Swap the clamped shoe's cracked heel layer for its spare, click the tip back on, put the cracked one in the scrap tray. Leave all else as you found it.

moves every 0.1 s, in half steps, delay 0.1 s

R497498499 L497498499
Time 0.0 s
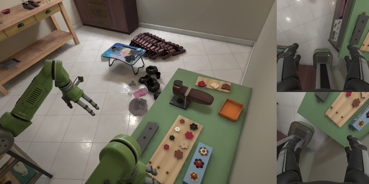C546 R482653293498600503599501510126t518426647i518574647m482574647r482426647e431617240 L415653379509600503591493458126t518574647i518426647m482426647r482574647e365612317

B501501499
B503504496
B506508492
B509513487
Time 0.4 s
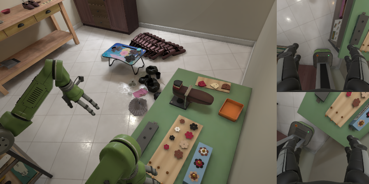C546 R482653293498600504600501510126t518426647i518574647m482574647r482426647e431617240 L415653379509600503590494458126t518574647i518426647m482426647r482574647e365612318

B512517483
B516522478
L496500500 B519526474
B522529470
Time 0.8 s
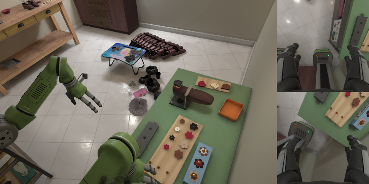C546 R480653295498600504600501504126t518426647i518574647m482574647r482426647e428617244 L418653385509600503588493453126t518574647i518426647m482426647r482574647e365612325

B525532467
B528536463
B530540460
B533543456
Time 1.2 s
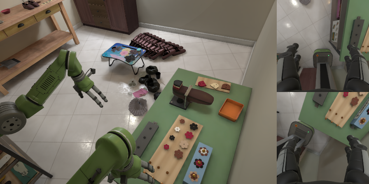C546 R479653298499600504600501494126t518426647i518574647m482574647r482426647e421617253 L426653394509600502583494445126t518574647i518426647m482426647r482574647e366612339

R496498501 B535546453
B538549450
B540551448
B542553445
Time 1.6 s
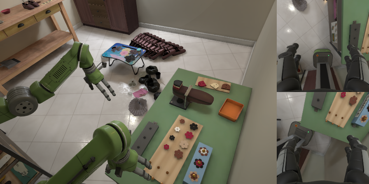C546 R476653304499600504598501481126t518426647i518574647m482574647r482426647e413617266 L436653406509600501575493434126t518574647i518426647m482426647r482574647e370612359

B543555443
B545557441
B547558439
B548560437
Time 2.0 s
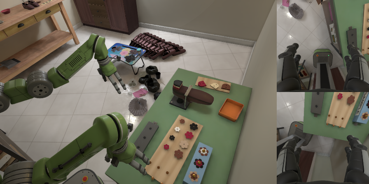C546 R474653311500600504594501465126t518426647i518574647m482574647r482426647e406617284 L452653419509600499563493422126t518574647i518426647m482426647r482574647e379612382

B548561437
B549562437
B550562436
B550562435
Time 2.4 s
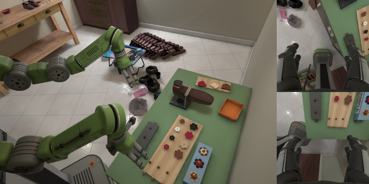C546 R474653320501600504586501449126t518426647i518574647m482574647r482426647e402617305 L471653429509600497548493412126t518574647i518426647m482426647r482574647e393612406

B549562435
B549561436
B549560437
B548559438
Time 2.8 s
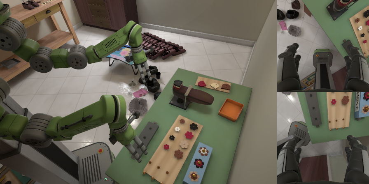C546 R475653328501600503575501434126t518426647i518574647m482574647r482426647e401617326 L493653436508600496531493405126t518574647i518426647m482426647r482574647e411612428

B546559439
B545557440
B543555443
B542553445
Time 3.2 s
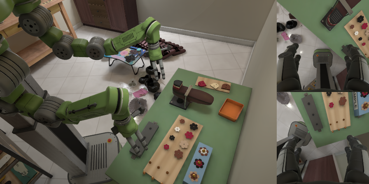C546 R477653335502600503562501422126t518426647i518574647m482574647r482426647e404617346 L513653438507600494514493401126t518574647i518426647m482426647r482574647e432612445

B540551448
B538549450
B536546453
B533543456
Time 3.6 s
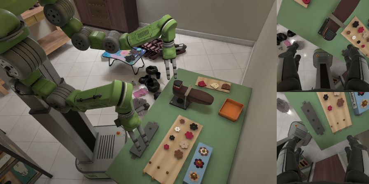C546 R480653341502600503550501413126t518426647i518574647m482574647r482426647e410617363 L531653438506600493499493400126t518574647i518426647m482426647r482574647e452612456

B530540459
B527537462
B525533466
B522529471
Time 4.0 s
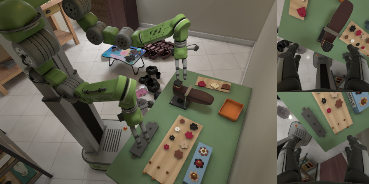C546 R483653345503600502540501408126t518426647i518574647m482574647r482426647e416617376 L545653435506600492487493401126t518574647i518426647m482426647r482574647e469612463

B519525475
B516521478
B513517482
B509513487
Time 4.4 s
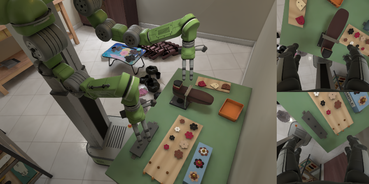C546 R485653347503600502533501406126t518426647i518574647m482574647r482426647e421617384 L553653433505600492480493402126t518574647i518426647m482426647r482574647e480612466

B506509492
B503504496
hold
B500501499
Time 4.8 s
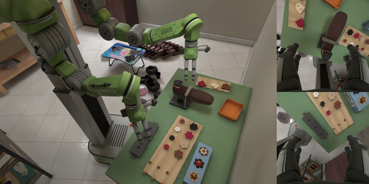C546 R486653348503600502531501405126t518426647i518574647m482574647r482426647e423617386 L556653432505600492478493403126t518574647i518426647m482426647r482574647e484612468

B501502498
B502503497
B503503497
B503504496
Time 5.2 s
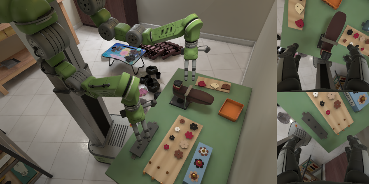C546 R485653348503600502531501405126t518426647i518574647m482574647r482426647e423617387 L556653431505600492478494403126t518574647i518426647m482426647r482574647e485612468

B503505495
B504506495
B504506494
B505506493
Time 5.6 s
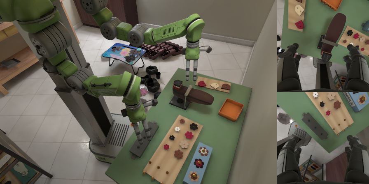C546 R486653349503600502529501404126t518426647i518574647m482574647r482426647e424617388 L558653431505600492477493403126t518574647i518426647m482426647r482574647e487612468

B505507493
B506508493
B506508492
B506508491
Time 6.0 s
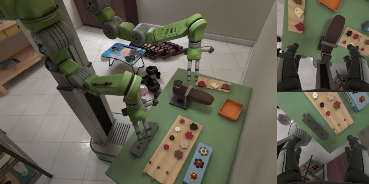C546 R487653349503600502527501404126t518426647i518574647m482574647r482426647e426617390 L560653430505600492475493404126t518574647i518426647m482426647r482574647e490612469

B506509491
B506509491
B507509491
B507509491
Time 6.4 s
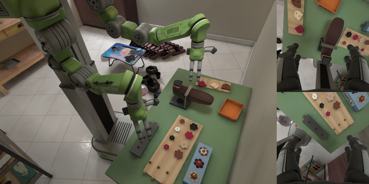C546 R487653350503600502525501403126t518426647i518574647m482574647r482426647e427617392 L563653429504600492472493404126t518574647i518426647m482426647r482574647e494612469

B507510491
B506509491
B506509491
B506509491
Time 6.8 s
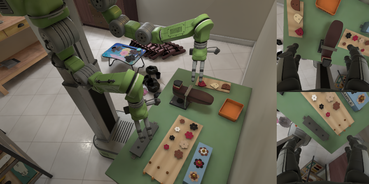C546 R489653351503600502522501403126t518426647i518574647m482574647r482426647e429617394 L566653428504600492470493405126t518574647i518426647m482426647r482574647e498612470

B507509491
B506508491
B506508492
B505507493
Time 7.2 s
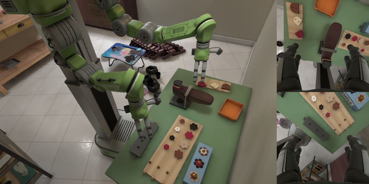C546 R489653351503600502520501402126t518426647i518574647m482574647r482426647e431617397 L569653427504600492467493406126t518574647i518426647m482426647r482574647e502612470

B505507493
B504506494
B504506494
B504505495
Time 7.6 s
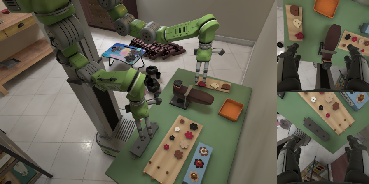C546 R490653352503600502518501402126t518426647i518574647m482574647r482426647e433617398 L571653426504600492465493406126t518574647i518426647m482426647r482574647e505612471

B504505495
B503504497
B502503497
hold
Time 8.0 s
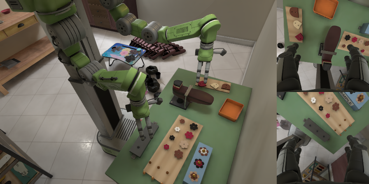C546 R491653352503600502517501401126t518426647i518574647m482574647r482426647e434617399 L572653425504600491464493407126t518574647i518426647m482426647r482574647e507612471

B501501498
hold
hold
hold
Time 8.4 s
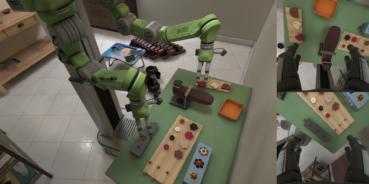C546 R490653352503600502516501401126t518426647i518574647m482574647r482426647e434617400 L572653425504600491464493407126t518574647i518426647m482426647r482574647e508612471

hold
hold
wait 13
R500498506498496501500t500503500i500497500m500497500r500503500 L503498501500500496500t500497500i500504500m500504500r500496500
R503496514496492500500t500509500i500491500m500491500r500509500 L509500501501500491500t500491500i500509500m500509500r500491500
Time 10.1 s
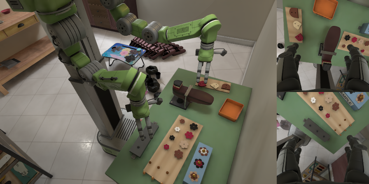C546 R490653352503600502516501401126t518426647i518574647m482574647r482426647e434617400 L572653425504600491464493407126t518574647i518426647m482426647r482574647e508612471

R508492525492484501500t500512500i500488500m500488500r500512500e500510511 L518502497502498482500t500488500i500512500m500512500r500488500e499502498
R512490536488476503500t500510500i500489500m500489500r500511500 L528502495503498475500t500490500i500511500m500511500r500489500
R517488543484470504500t500507500i500489500m500489500r500511500 L536504494505496468500t500493500i500511500m500511500r500489500
R518488547484468502500t500505500i500489500m500489500r500511500 L542506497505496464500t500494500i500511500m500511500r500489500
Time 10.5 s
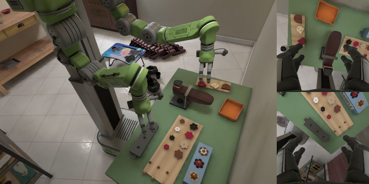C546 R492652356502600497527496404107t518438647i518561647m482561647r482439647e434618402 L577653424515599493464499407108t518562647i518438647m482438647r482562647e506613470

R519486548484466502500t500505500i500489500m500489500r500511500 L543506496504496462500t500495500i500511500m500511500r500489500
R520486550482466503500t500506500i500489500m500489500r500511500 L545506493504498460500t500494500i500511500m500511500r500489500
R520486550482466503500t500507500i500496500m500496500r500504500 L545508493502498461500t500493500i500511500m500511500r500489500
R517488549484466504500t500508500i500496500m500496500r500504500 L545508493502498461500t500492500i500511500m500511500r500489500
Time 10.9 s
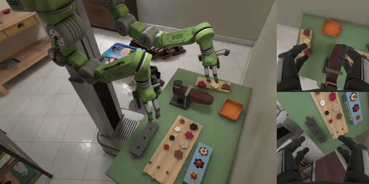C546 R496649365503599485549485414088t518445647i518549647m482549647r482451647e432619406 L587655423539592497468511406087t518555647i518451647m482451647r482549647e503619469

R517488549484466504500t500509500i500496500m500496500r500504500 L543508496501498459500t500491500i500505500m500505500r500495500
R519488548482466503500t500500499i500494500m500494500r500506500e502516510 L544508498499498460500t500491500i500505500m500505500r500495500e486520503
R519488548482466503500t500508500i500481498m500481498r500519498 L543508500497498460500t500491500i500504500m500504500r500496500
R519488548484466502500t500501500i500500499m500500499r500500499 L544506502497500458500t500496500i500501500m500501500r500499500
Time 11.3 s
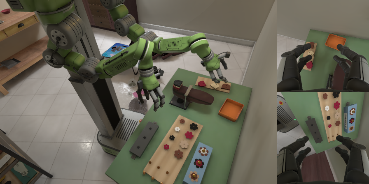C546 R501647375505596473568477431074t518454647i518543647m482543647r482457647e430620409 L597656421562578499473520406068t518544647i518460647m482460647r482540647e499624470

R517488549484466504500t500501500i500502500m500502500r500498500 L543506507497502458500t500495499i500513498m500513498r500487498
R517488549484466502500t500500499i500509501m500509501r500491501 L542508509495504461500t500498500i500501500m500501500r500499500
R517488549482466503500t500501500i500504500m500504500r500496500 L540508514495506461500t500495499i500506499m500506499r500494499
R518488547482466503500 L537512518494508464500t500498500i500495500m500495500r500505500
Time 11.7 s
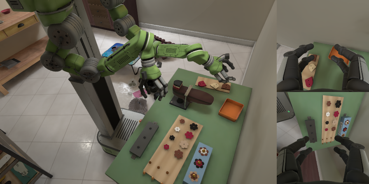C546 R505645384511592463583472453069t518456647i518541647m482541647r482459647e429621411 L607657422581558496479524405053t518538646i518469646m482469646r482531646e496630472

R518488547483466505500 L535518523494512464500t500499500i500497500m500497500r500503500
R517488549484466504500 L531524529492514464500
R517488549484466502500 L522534534492518469500
R517488549484466502500 L515540537493522472500
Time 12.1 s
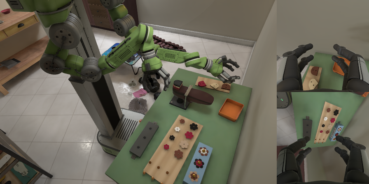C546 R509642394518588455593470478070t518457647i518543646m482543646r482457646e429621413 L615660425592536488478525406055t518536646i518465646m482465646r482535646e494636477

R516488547482466503500 L506542538492528475500
R516488545482466503500e510518509 L497542536494532479500
R518488547484466502500e513520510 L486540531493534483500
R518488547484466502500 L481532527492534486500
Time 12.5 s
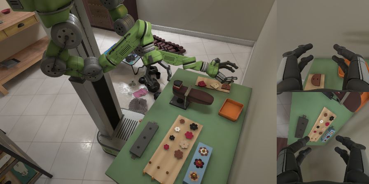C546 R513640403528582450595471505070t518457647i518543646m482543646r482457646e430623414 L617669432593520470465525410055t518536646i518465646m482465646r482535646e491642486

R518486547483466505500 L474514527492534490500
R516490545483464505500 L468508528496536495500
R516486545484464502500 L467490530498538501500
R516488545484466502500 L467480532498538507500
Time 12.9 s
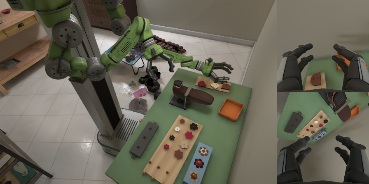C546 R518637413538577449592476532070t518457647i518543646m482543646r482457646e431624416 L612673437584512448446524419055t518536646i518465646m482465646r482535646e490638492

R516488545484466502500 L469468536502536510500
R517488543482466503500 L470460538505534513500
R517488543484466502500 L470448538508532516500
R518488545484466502500 L469438536511530517500
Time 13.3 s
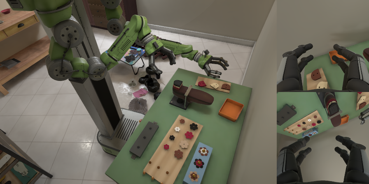C546 R522635422549571450581483556070t518457647i518543646m482543646r482457646e432625418 L605668444568517429427520435055t518536646i518465646m482465646r482535646e491629499

R515488544484466502500 L465430535514528518500
R515488544484466502500 L460424535517526521500
R514488540484468502500e501504504 L455418533520524522500e497450514
R511490534486472503500e501504504 L452414530521522522500e495462510
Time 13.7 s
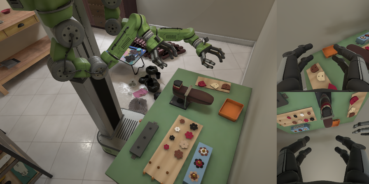C546 R526632432559567455565493575070t518457647i518543646m482543646r482457646e433625420 L597656451550532419413514452055t518536646i518465646m482465646r482535646e491618503

R508492525490480502500 L446410528524520523500e494472507
R506494515494488500500 L441412525526516522500e497478503
Re495494498 L442418521525514520500e501482502
R498498501500496500500 L448430516522512517500e506484500
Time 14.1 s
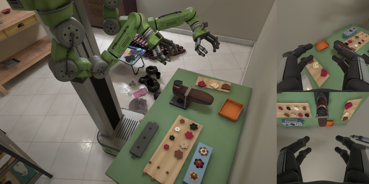C546 R529631437565564459554500584070t518457647i518543646m482543646r482457646e434625421 L586640458532552421406506465055t518536646i518465646m482465646r482535646e488612505

L461446509515510511500e508486499
L474464506509506507500e508488499
L487480501e506494500
Re497494499 L495490498503502501500
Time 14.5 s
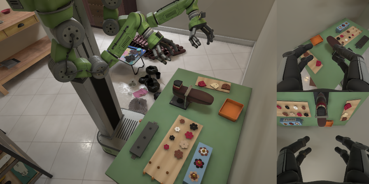C546 R529631438565564460552500585070t518457647i518543646m482543646r482457646e433625421 L577630461523564426404500471055t518536646i518465646m482465646r482535646e489610505

hold
hold
L497498499
hold
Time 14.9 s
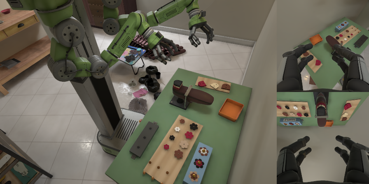C546 R529631438565564460552500585070t518457647i518543646m482543646r482457646e433624421 L577629461522565427404500472055t518536646i518465646m482465646r482535646e489609505

R495498498
R495496498
R495496498
hold
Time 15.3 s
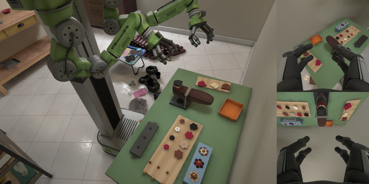C546 R529630438565564460552500585070t518457647i518543646m482543646r482457646e433624421 L577629461522565427404500472055t518536646i518465646m482465646r482535646e489609505

hold
hold
R497504499e500504500 L497502499e502508499
R497514499e500514500 L497512499e502520499
R497528499e500526500 L497528499e500530500
